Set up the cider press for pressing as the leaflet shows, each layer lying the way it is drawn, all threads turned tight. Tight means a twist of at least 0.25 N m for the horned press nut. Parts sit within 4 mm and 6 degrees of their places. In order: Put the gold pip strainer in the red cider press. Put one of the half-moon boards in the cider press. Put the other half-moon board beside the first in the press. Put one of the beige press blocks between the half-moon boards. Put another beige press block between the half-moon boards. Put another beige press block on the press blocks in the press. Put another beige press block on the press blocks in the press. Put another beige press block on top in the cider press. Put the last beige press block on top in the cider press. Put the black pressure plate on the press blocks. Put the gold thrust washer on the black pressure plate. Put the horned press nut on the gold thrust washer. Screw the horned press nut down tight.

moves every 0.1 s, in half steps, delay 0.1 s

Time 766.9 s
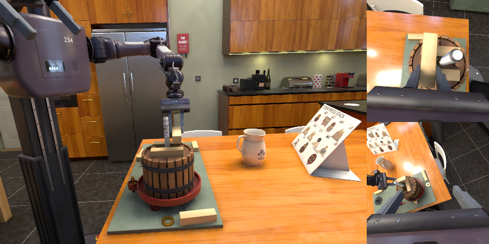C515 R438481359562578504478521405110e325444335 L493558429502588453400501497031e468472529

hold
hold
hold
L496512502500498500500
L494526501501498502500
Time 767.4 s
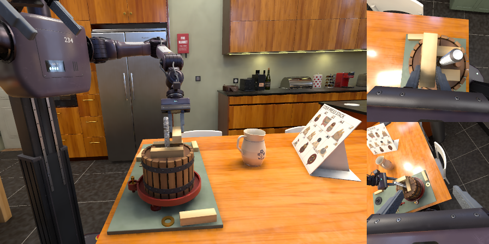C515 R438481359562578503478521405110e325444335 L493558429502588452400500497031e468472529

L494530501
L496524502500500500510
L498512501499500498509
hold
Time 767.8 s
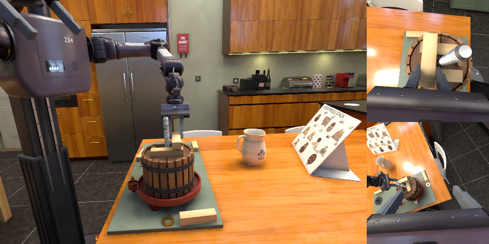C515 R438481359562578503478521405110e325444335 L492564429502588453400500496031e469474528

L497498504
hold
hold
hold
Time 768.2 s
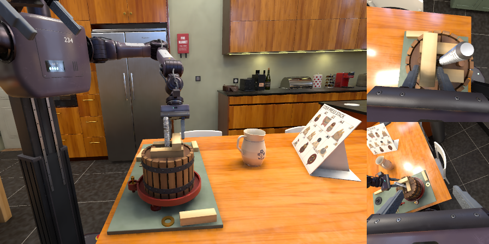C515 R438481359562578503478521405110e325444335 L492565429502588453400500496040e468474528

hold
R493522495500500500460 L497478508
R488544490500498500460 L498458513
R490530494500498500460 L496468509
R494508497500500500460e496488509
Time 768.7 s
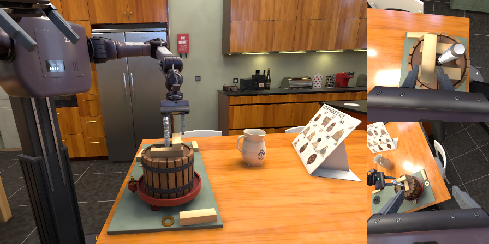C515 R437487358562578504479522405099e324448333 L492559430502588452400500496040e468473530

R498502501498502501460e489472514 L497498504501500502514
R495526496498500501463e492500502 L491486522
R487566484e497552481 L478466550500502500500
R484590477500498500500 L463472569502504499500
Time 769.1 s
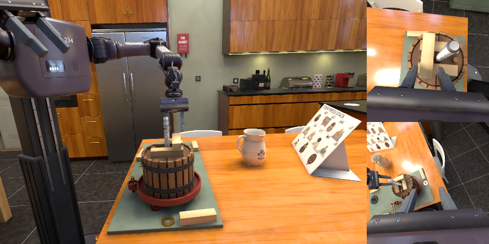C515 R436492356561579504479521404041e322448334 L491557434501588453400500496051e467472532

R486596478498496501500 L453498574502506499500
R495598482496496502500 L449522576501506502500
R502602487496496502500e529628487 L450536578501506502500
R511604490496496502500 L453544579
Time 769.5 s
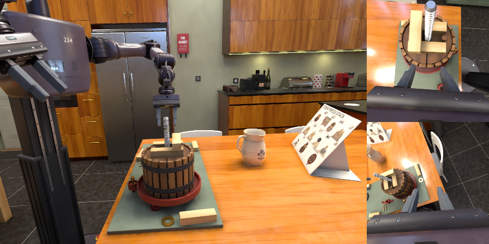C515 R435514352561579505482520404040e324472328 L481557450500589454400500500054e457472547

R516606492496496502500 L452548577502504499500
R525600496496496502500e519544502 L447550577503504501500
R536594504495496503500 L448550574501504502500
R548590511495494503500 L451552575500504500500
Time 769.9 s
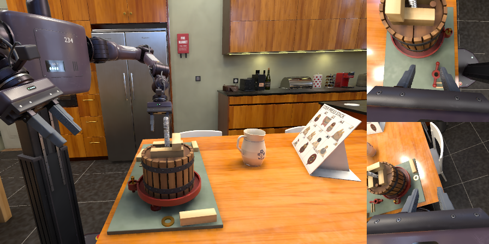C515 R441537351559581505485517403040e328490328 L470568467498589455400500503054e444476560

R557586518496492502500 L453550574502504499500
R561582522496492502500 L453550574
R566578527494494501500 L451552575501502502500
R565574529494494501500 L451552575500502500500
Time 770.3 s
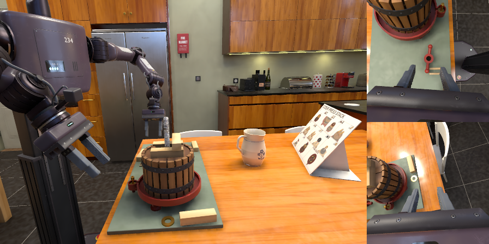C515 R454556355557582507491514401040e342509331 L460580484497589455400500505054e430478568

R564572532494494501500 L452552572500502500500
R565572534494492501500 L452550572500502500500
R567572537496492500500e535526520 L452550572502502499500e488476504
R568570539496492500500e562538542 L452550572502502499500e504474498
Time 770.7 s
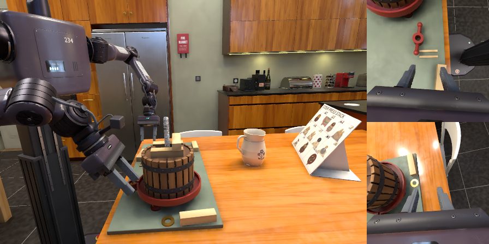C515 R469573363555583507498510400040e356521338 L450592500497589455400500507054e419477572

R567568537494492501500 L455548569e509486495
R566566545494492501500 L461542559500502500500e510492497
R565562543493492499500 L470528542e513496495
R564564546493492499500 L480518526e512500496
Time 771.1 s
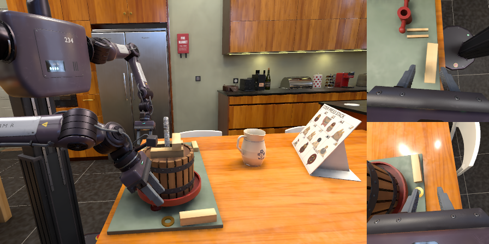C515 R485588373553584507505505400040e370528347 L442602514496590456400500509054e420472572

R562562545495492498500 L489506510
R553552538495494498500
R540536524496496497500
R523520515499498498500
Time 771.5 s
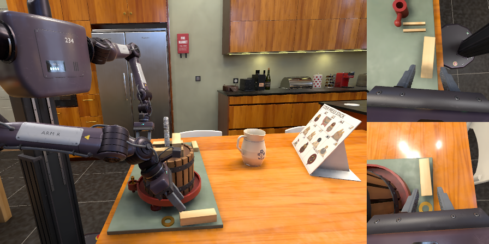C515 R498601383553585506511500401040e385530358 L440603517496590456400500509054e421472571

R508506503
hold
R495498496500500500500
hold
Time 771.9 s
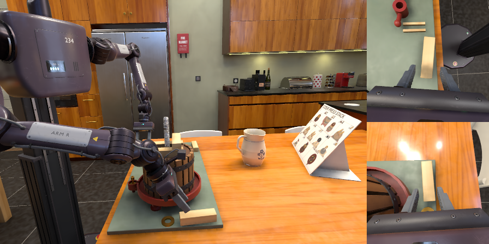C515 R500603384553585506512500401040e389530361 L440603517496590456400500509054e421472572

hold
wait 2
R496498497
hold
hold
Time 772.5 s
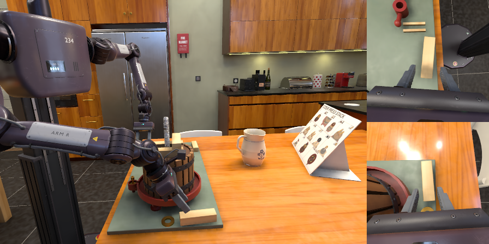C515 R500603384553585506512500401040e389530361 L440603517496590456400500509054e421472572

hold
L497518495
L497538490502502499500
R497498499 L497542490
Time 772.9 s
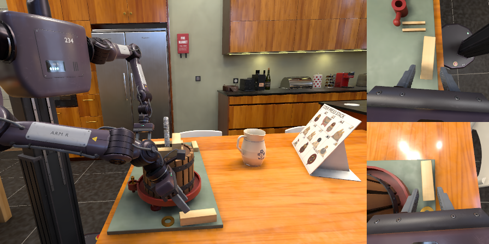C515 R500603384553585506512500401040e389530361 L440606516496590456400500509054e423473571

L498538492
L498530492
L496522493
L495512496
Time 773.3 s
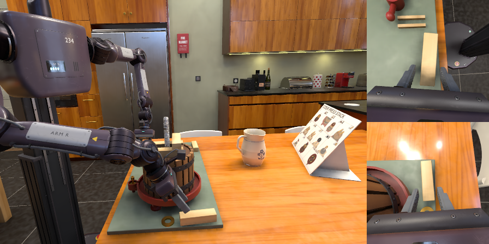C515 R500603383553585506512500401040e389530361 L440614514496590456400500510054e430480568

hold
L498498501
L498498501500500500460
L497498499500500500460
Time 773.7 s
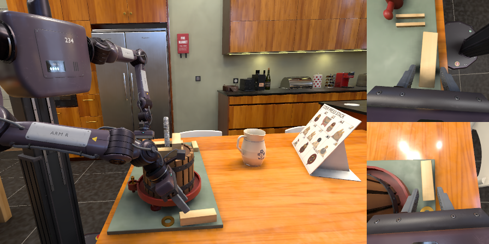C515 R500603383553585506512500401040e389530360 L440615514496590457400500510054e432481567

L499498498500500500460
hold
L497498499500500500460
L497498499500500500468
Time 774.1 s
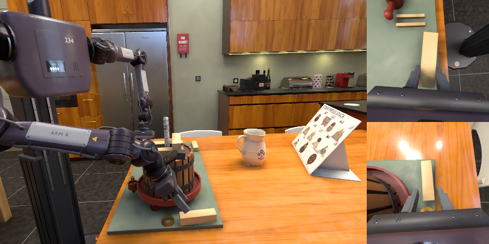C515 R500603383553585506512500401040e389530361 L440615514496590456400500510031e432481567

L497494499
L497474499
L499448498
L502424486
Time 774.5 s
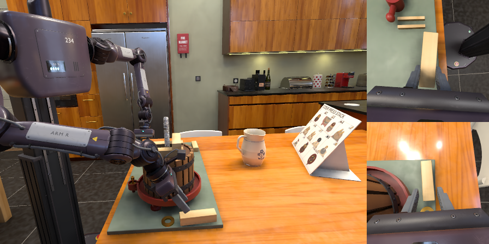C515 R500603384553585506512500401040e389530361 L440612514496590457400500509031e430479568

L508410469
L519418445500498500500
L526432428
L531438416500498500500
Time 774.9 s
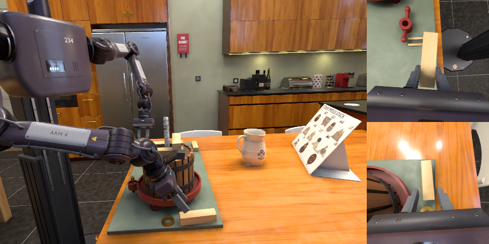C515 R499603383553585506512500401040e389530360 L443594505496590457400500508031e420470572

L530442415500496500500
L530442415
L527442414500496500500
L526444412
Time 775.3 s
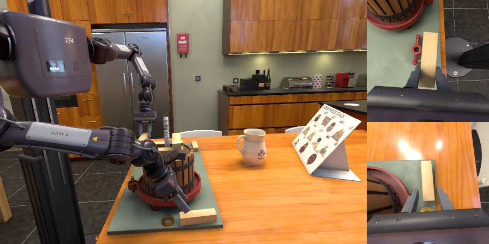C515 R500603384553585506512500401040e389530361 L450581487497590457400500506031e423473571

L528446411500498500500
L527448409498496501500
L526450407
L529454408499496498500
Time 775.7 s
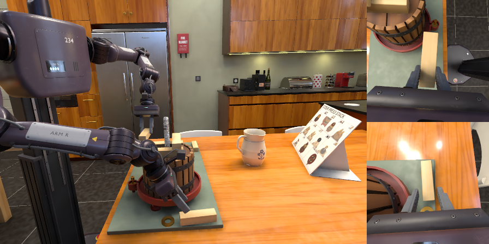C515 R500603383553585506512500401040e389530361 L456570467498590457400499503031e436479565

L533458406499496498500
L534466406500496500500
L536472405500494500500e577514415
L540478407499494498500e568508413
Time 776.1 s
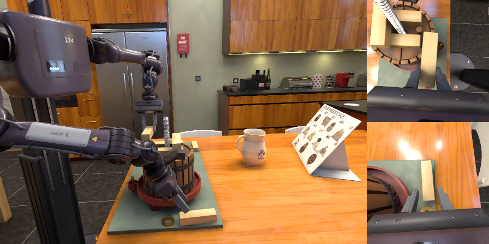C515 R500603383553585506512500401040e389530360 L464562446499590457400499500031e453485551

L541484414499494498500
L531490434
L520492456499498498500
L508496480
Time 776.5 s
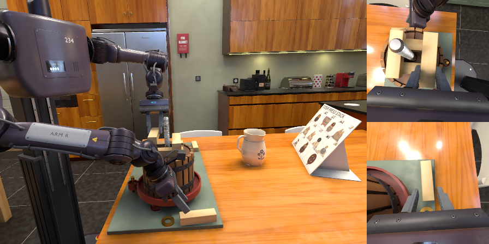C515 R500603383553585506512500401040e388530360 L472559429501590457400500497031e465487534

hold
L498498501
hold
L500500500
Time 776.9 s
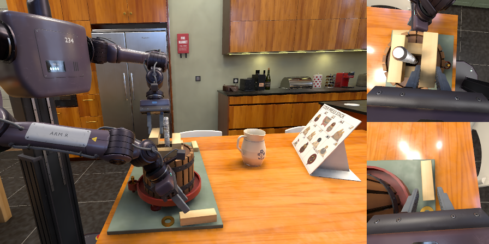C515 R499603383553585506512500401040e388530360 L473559428502590456400500496031e466487531

L505512502501498502500
L508524503
L505526502
L501522502499500498510
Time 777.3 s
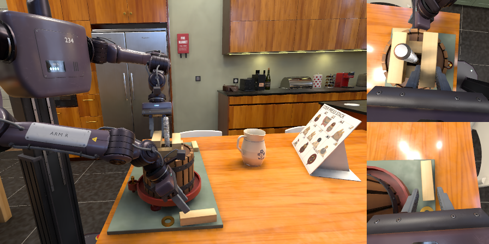C515 R500603383553585506512500401040e388530360 L475562428501590457400499496031e466488531

L498512501500500500509
L496504502500500500500
hold
hold
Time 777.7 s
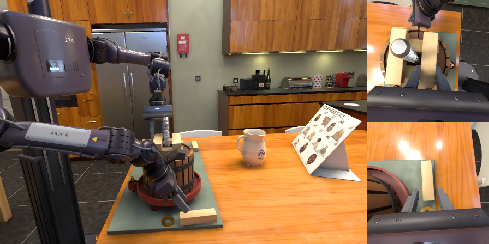C515 R500603383553585506512500401040e388530360 L475565428501590456400499496036e466489531

L497498499
hold
hold
R503516501 L498474505
R508534503499500498500 L498448514500498500514
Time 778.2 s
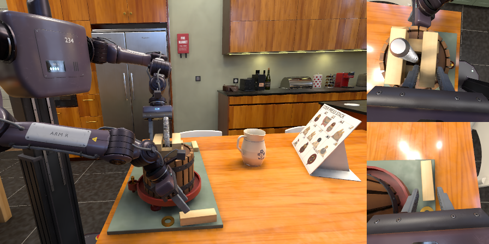C515 R500604383553585506512500401040e388530360 L475565428501590457400499496040e466489531

R510540502 L504432525500488500500
R510536502 L509426534500478500500
R505530502 L513436538500470500500
R503520501500500500460 L516456539500466500500
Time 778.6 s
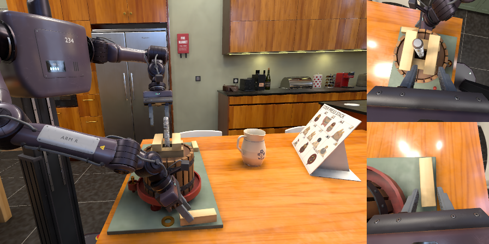C515 R502613384553585506512500401040e392530365 L477550434507590457401499484052e464484537

R500510500 L518478538500464500500
L519494537499462498500
R497498499 L518504536499462498500
L517508536500464500500
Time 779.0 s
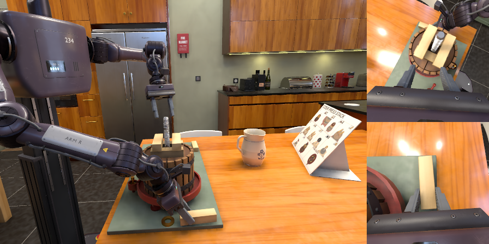C515 R503615384553585506512500401031e394530367 L482546443519590460410500457054e460482543

L516512539500464500500
L517514541500464500500
L516516539500464500500e491496509
L518520538502462499500
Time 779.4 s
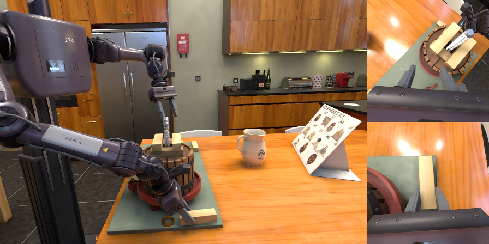C515 R503615384553585506512500401031e394530367 L486549452529590466425499433054e456482548

L518520538501462497500
R497494499 L516520539499464498500
R497472499 L517522541499464498500
R496444500 L517524541500462500500
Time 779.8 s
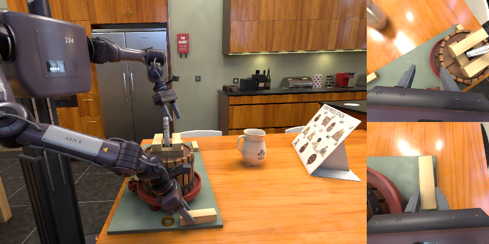C515 R503614384553585506512500401031e394530367 L491554461538589476447499415054e454482550

R492418497 L514522540500462500500
R487400496502502499500e479494468 L513522538502464499500
R477392494502504499500 L514524540501464497500
R468394494500504500500 L514524540501464497500
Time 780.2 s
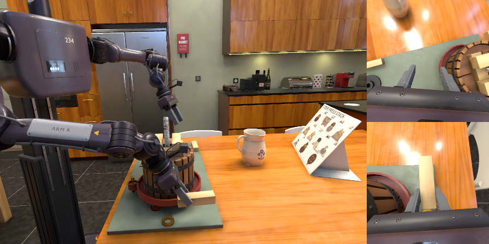C515 R501595384553584506511500401031e390529360 L495559470544589488474499404054e454483551

R464396505500504500500 L515526542500464500500
R463400519500504500500 L514526540500462500500
R464404535501504502500 L514526540502462499500
R463410546501504502500e518506522 L514526540501464497500
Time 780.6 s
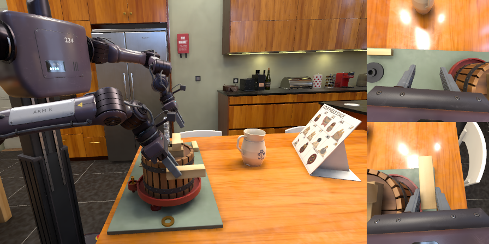C515 R494573386554584504508500400031e385528355 L499566479546589501502499400054e454485550

R459416560 L514526540499464498500
R457426570500502500500e538494530 L511526539500464500500
R459440573500504500500e549462504 L510524537502464499500
R458456576e559418467 L510524537502466499500
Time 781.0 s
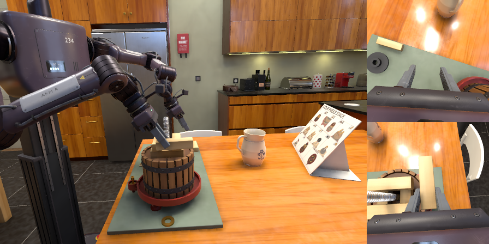C515 R485556400554584503505500400031e389528359 L502572488544589513530499405054e455487548

R462474561e554410461 L510526537502466499500
R468488542e538434478 L510526537502464499500
R479496524501500502500e521464493 L510526537500462500500
L510526537499462498500
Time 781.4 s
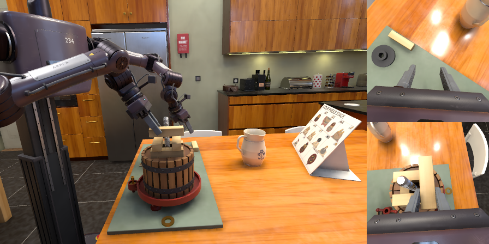C515 R479551412554584502504500400031e399513353 L506578496539588525555500416054e457490545

L509528538502464499500
L509528538502464499500
L510526537502464499500
L508528537500464500500
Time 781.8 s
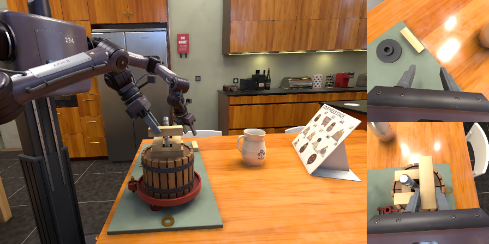C515 R479551412554584502504500400031e400511353 L509585505531588536576500435054e459493542

L509528538500462500500e513508477
L508528537502462499500
L509526536502464499500
L508528537500464500500
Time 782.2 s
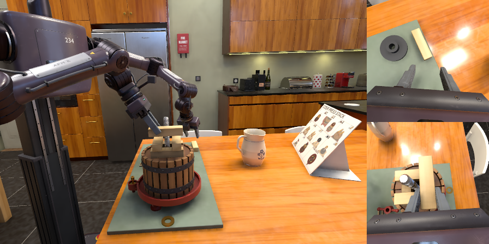C515 R479551413554584502504500400031e400511353 L511591513521588543590500457054e461495537

L509528536499464498500
L508528537502464499500
R496498500 L509528534502464499500
L507526530500466500500
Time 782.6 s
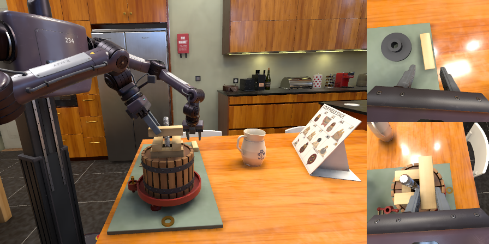C515 R479551413554584502504500400031e400511353 L514599522506588548599500487054e463499532

L504520525500474500500
L502512517502482499500
L500504509501490497500
hold
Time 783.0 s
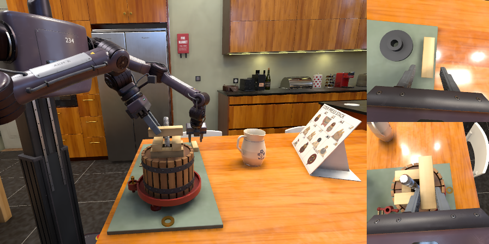C515 R479551413554584502504500400031e400511353 L516603527497587549600500505054e464503526

L496498500500500500500
hold
hold
hold
hold
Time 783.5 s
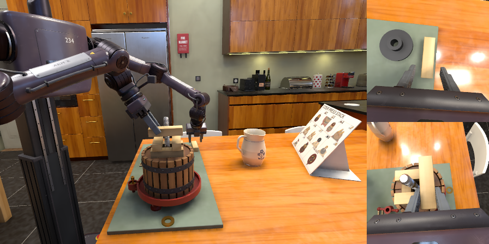C515 R479551413554584502504500400031e400511353 L516604527497587548600500506054e464503525

hold
L496494500
hold
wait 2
R497510504500502500500e504492500
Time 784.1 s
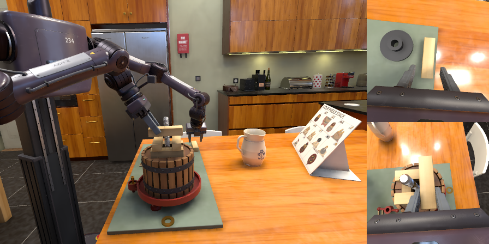C515 R478551413554584502504500400031e400511353 L515603527497587548600500506054e464503526

R497524508e505486497
R497526506500502500500e502490495
R496522502500502500510e499494494
R496512500502500499509e498496496
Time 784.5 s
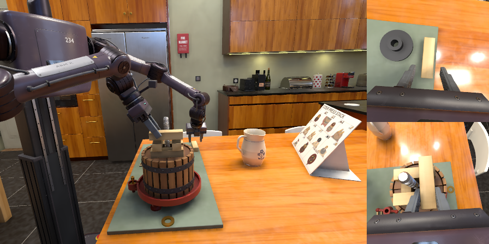C515 R479556414553585501503499400031e401510352 L516603527497587548600500506054e464503526

hold
hold
R497498499500500500500
hold
